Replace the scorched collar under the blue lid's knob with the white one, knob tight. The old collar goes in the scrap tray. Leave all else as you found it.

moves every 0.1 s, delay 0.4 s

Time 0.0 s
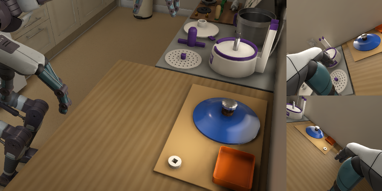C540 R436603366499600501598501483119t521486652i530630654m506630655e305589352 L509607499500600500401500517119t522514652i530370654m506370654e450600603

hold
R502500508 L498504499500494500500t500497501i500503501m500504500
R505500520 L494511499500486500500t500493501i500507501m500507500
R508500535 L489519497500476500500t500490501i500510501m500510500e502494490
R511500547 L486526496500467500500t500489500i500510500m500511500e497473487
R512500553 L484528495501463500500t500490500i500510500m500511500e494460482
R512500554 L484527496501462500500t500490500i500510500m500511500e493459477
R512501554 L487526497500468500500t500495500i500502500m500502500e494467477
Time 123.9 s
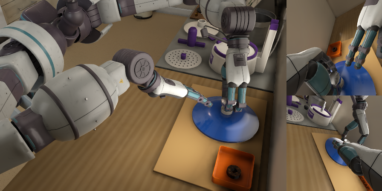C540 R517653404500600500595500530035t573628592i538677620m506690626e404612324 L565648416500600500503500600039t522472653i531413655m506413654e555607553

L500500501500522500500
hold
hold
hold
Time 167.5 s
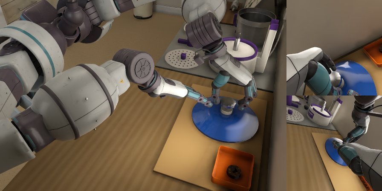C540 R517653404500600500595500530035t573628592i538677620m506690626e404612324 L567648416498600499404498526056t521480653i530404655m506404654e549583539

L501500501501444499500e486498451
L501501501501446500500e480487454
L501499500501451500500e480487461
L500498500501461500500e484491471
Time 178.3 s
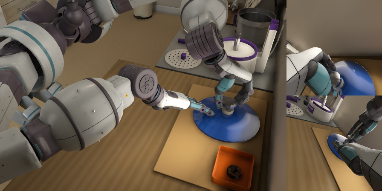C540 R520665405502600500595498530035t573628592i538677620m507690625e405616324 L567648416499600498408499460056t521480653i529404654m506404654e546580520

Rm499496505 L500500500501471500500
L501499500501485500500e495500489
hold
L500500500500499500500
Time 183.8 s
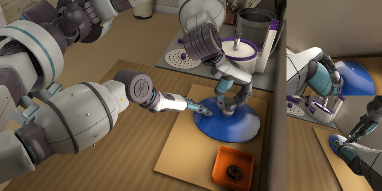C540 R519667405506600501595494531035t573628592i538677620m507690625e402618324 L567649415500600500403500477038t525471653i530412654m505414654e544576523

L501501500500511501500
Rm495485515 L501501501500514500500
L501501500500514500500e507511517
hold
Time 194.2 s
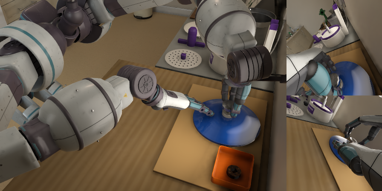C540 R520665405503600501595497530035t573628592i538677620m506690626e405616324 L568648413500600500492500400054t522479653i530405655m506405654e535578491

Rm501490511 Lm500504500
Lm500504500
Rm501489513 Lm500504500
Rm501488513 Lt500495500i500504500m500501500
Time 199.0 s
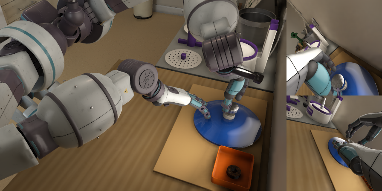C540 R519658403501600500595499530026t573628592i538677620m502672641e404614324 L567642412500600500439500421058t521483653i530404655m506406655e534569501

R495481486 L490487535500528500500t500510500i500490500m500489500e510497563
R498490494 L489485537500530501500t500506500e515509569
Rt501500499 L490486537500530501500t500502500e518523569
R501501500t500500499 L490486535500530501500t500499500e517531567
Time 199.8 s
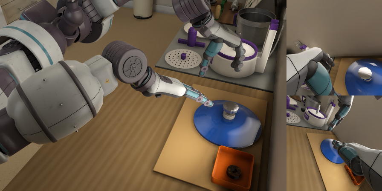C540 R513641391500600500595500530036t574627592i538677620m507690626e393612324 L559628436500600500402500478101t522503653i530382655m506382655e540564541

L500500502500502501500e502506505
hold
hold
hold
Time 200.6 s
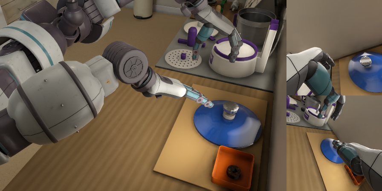C540 R513641391500600500595500530035t573628592i538677620m507690626e393612324 L557624446500600500400500508100t522502653i530382655m506382655e544576563

hold
hold
hold
hold
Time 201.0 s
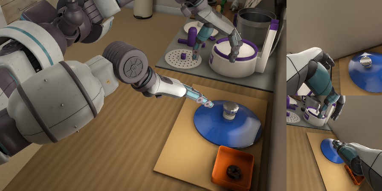C540 R513641391500600500595500530035t573628592i538677620m507690626e393612324 L557624446500600500400500507100t522502653i530382655m506382655e544576563

hold
hold
hold
hold
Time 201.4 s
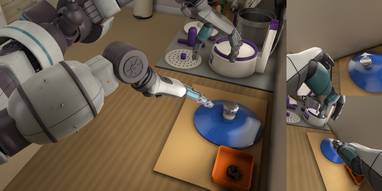C540 R513641391500600500595500530035t573628592i538677620m507690626e393612324 L557624446500600500400500507100t522502653i530382655m506382655e544576563

done
